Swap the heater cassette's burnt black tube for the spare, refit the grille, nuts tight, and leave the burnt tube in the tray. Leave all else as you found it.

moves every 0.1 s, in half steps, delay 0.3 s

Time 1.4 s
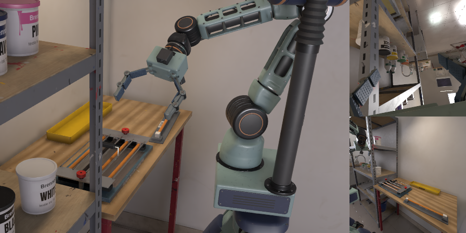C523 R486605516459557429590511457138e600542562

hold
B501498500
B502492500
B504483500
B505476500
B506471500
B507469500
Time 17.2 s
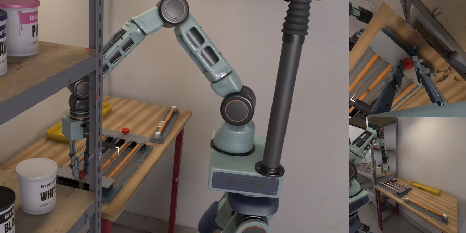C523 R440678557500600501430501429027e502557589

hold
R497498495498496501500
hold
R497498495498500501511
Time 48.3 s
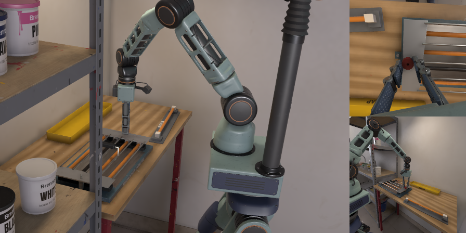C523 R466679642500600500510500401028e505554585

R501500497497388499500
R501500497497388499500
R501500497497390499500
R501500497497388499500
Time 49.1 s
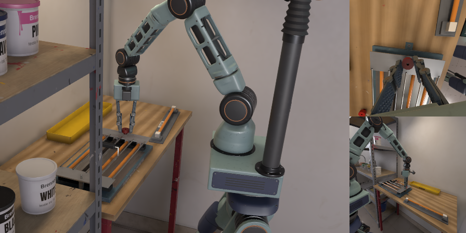C523 R466679642500600500598500520028e514550597

R502500496498388501500
R502500496498388501500
R501500497497388499500
R502500499497390499500
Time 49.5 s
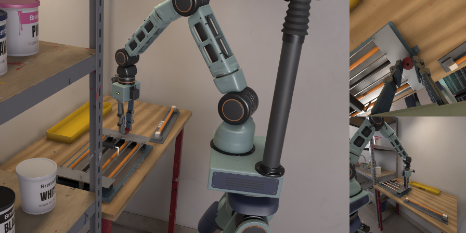C523 R466679642500600500551500586028e517549603

R502500499497388499500
R502500499497390499500
R502500499497390499500
R502500499497390499500
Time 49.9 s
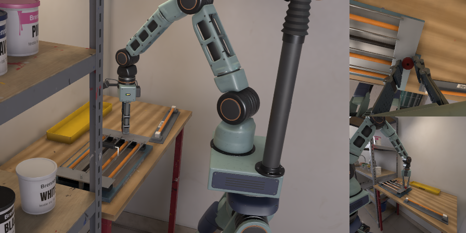C523 R466679642500600500470499595028e521549608

R502498499499388498500
R500498500500388500500
R500498500500388500500
R500498500500390500500
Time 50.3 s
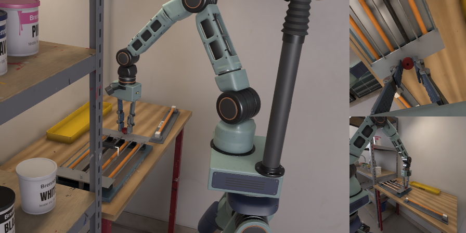C523 R466679642500600500409500542028e524550614

R500498500500390500500
R497498499498388501500
R497498499498394501500
R497498499500434500500
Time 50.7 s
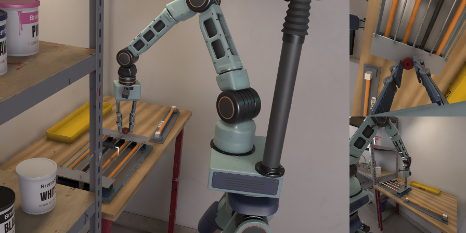C523 R467679642500600500408500461028e528551619

hold
hold
hold
R497498499498494501510
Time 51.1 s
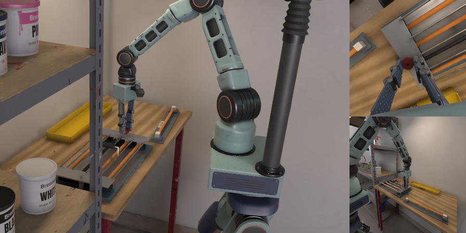C523 R467679642501600500447500415028e531552625

R497498499498496501500
R499500498500538500500
R500500500502586499500
R500500500502608499500
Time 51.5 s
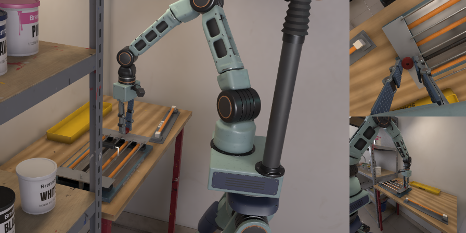C523 R466679642500600499450500414034e531553625

R500500500500612500500
R500500500500610500500
R502500499502610499500
R502500499502610499500
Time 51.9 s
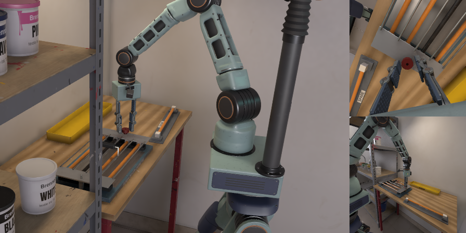C523 R466679642500600500409500460038e529551621

R500500500500610500500
R500500500500612500500
R500500500500612500500
R500500500501612497500
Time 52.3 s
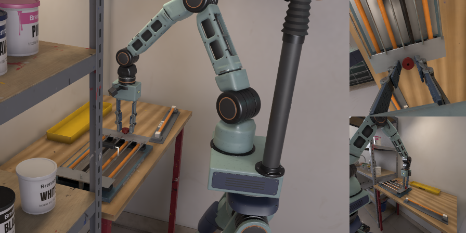C523 R466679642500600500408500540038e525550615

R501502502501610497500
R500502500500610500500
R500500500500612500500
R500500500502612499500
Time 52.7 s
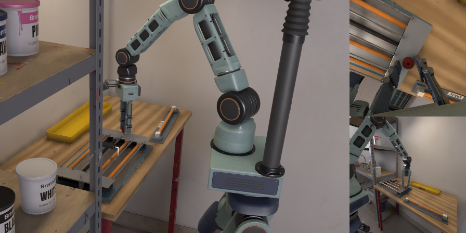C523 R466679642500600500469500595038e522549609

R500500500502610499500
R500500500502610499500
R503500501500612500500
R500500500500610500500
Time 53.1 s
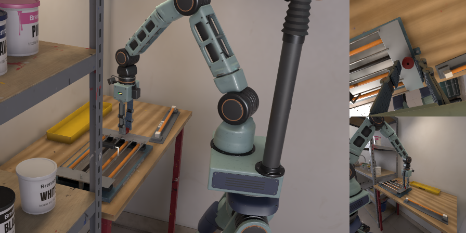C523 R466679642500600500549500587038e518549604

R500500500502612499500
R500500500502612499500
R500500500500612500500
R500500500500610500500
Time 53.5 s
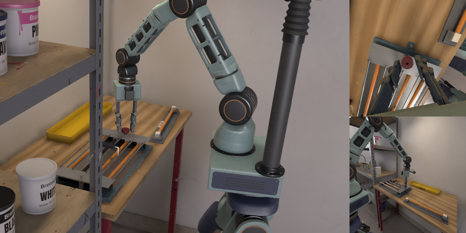C523 R466679642500600500598500522038e515550599

R500502500502610499500
R500500500502610499500e484508477
R500500500502610499500
R500500500502612499500
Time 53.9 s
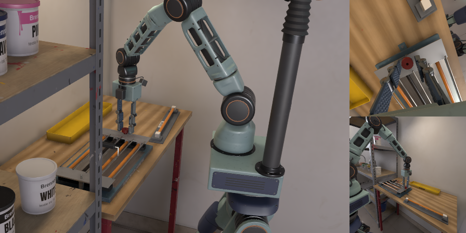C523 R466679642500600500581500442038e511551593

R500500500500604500462
R500500500500570500500
hold
R500500500500466500500
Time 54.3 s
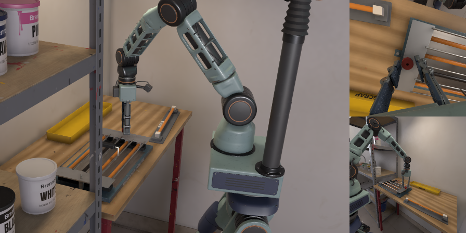C523 R466679642500600500512500401038e507553588

R500500500500416500500
R499500498500392500500
R499500498498388501500
R501500497498388501500
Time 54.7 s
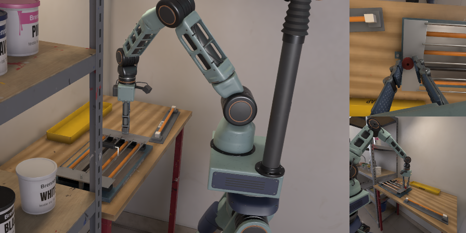C523 R466679642500600500510500401028e505554586

R501500497498390501500
R501500497497388499500
R501500497497390499500
R501500497497390499500
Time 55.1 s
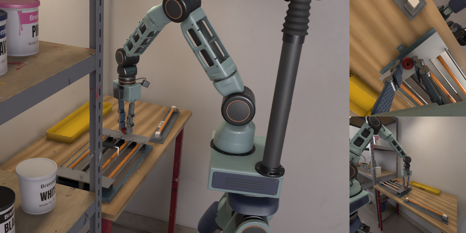C523 R466679642500600501581500441028e510551592

R501500497497390499500
R501500497497388499500
R502500496497388499500
R502500496497388499500
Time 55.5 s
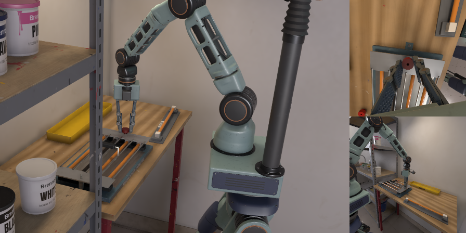C523 R466679642500600501598500520028e514550598

R501500497497388499500
R501500497497390499500
R501500497498388501500
R501500497498390501500
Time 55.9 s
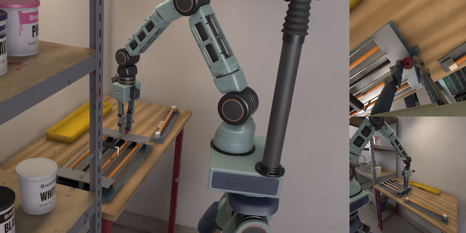C523 R466679642500600500551500586027e518549603

R499500498498390501500
R499498498497390499500
R499498498497390499500
R499498498497390499500
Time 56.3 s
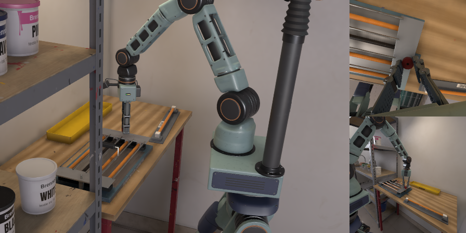C523 R466679642500600501469499595027e521549608

R499498498497388499500
R499498498497388499500
R499498498497388499500
R499498498497390499500
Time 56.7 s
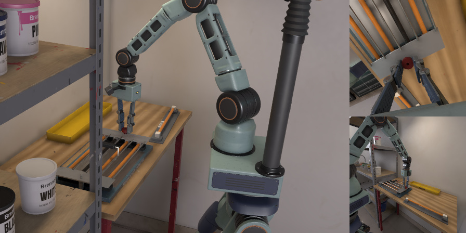C523 R466679642500600501409500542027e524549613

R499498498497390499500
R499498498497388499500
R499498498498398501500
R499498498498436501500
